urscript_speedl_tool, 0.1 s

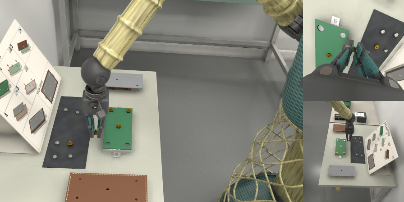R -113 849 874, -1 100 0, -100 -1 -5, 11. Base. Camera 918, 5 63 77, 100 -9 0

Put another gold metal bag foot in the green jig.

speedl(in_tool([0.056, -0.104, 0.020, 0.00, 0.00, 0.00]), a=5)
rq_move(255)
set_base([0.000, 0.000, 0.00])
